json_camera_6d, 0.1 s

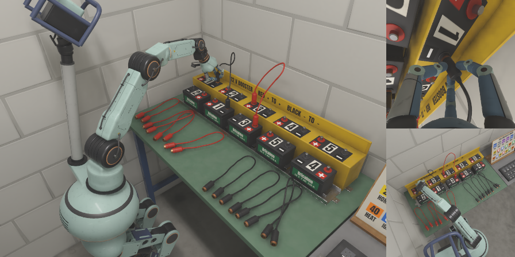R 132 -286 1629, 48 46 74, 63 -77 7, 20, tips 0 -15 144, 17 11 145, -16 10 145. Base. Camera 949, -5 -79 -61
{"arm": {"position": [0.132, -0.286, 1.629], "rotation": [-0.608, -0.435, 0.664, 0.632, -0.771, 0.073], "gripper": 0.020, "thumb": [0.000, -0.015, 0.144], "index": [0.017, 0.011, 0.145], "middle": [-0.016, 0.010, 0.145]}, "base": [0.000, 0.000, 0.000]}

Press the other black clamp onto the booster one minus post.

{"arm": {"position": [0.133, -0.275, 1.637], "rotation": [-0.608, -0.433, 0.666, 0.634, -0.770, 0.078], "gripper": 0.005, "thumb": [0.000, -0.004, 0.138], "index": [-0.010, -0.003, 0.128], "middle": [0.012, 0.000, 0.128]}, "base": [0.000, 0.000, 0.000]}
